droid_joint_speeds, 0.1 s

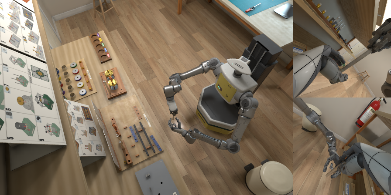R joints 66 26 -25 99 79 -96 -9, 639 -6 575, 1 2 -100, 17 99 2, 1, tips 17 42 134, 27 62 136, 6 58 134, -11 46 60. L joints 35 38 -36 101 111 -25 32, 641 5 448, -26 -97 -2, -97 26 -2, 35, tips 14 -25 134, 26 -77 136, 7 -77 135, -11 -43 71. Torso joints 177. Base. Camera 1047 618 2061, -15 -50 -85, -91 41 -8

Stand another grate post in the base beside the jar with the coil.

[0.00, 0.00, 0.00, 0.00, 0.00, 0.00, 0.00, 1.00, 0.000, 0.000, 0.000, 0.000, 0.000, 0.000, 0.000, 0.000, 0.000, 0.000, 0.000, 0.000, 0.00, 0.00, 0.00, 0.00, 0.00, 0.00, 0.00, 0.66, 0.000, 0.000, 0.000, 0.000, 0.000, 0.000, 0.000, 0.000, 0.000, 0.000, 0.000, 0.000, 0.000, 0.000, 0.000, 0.00]
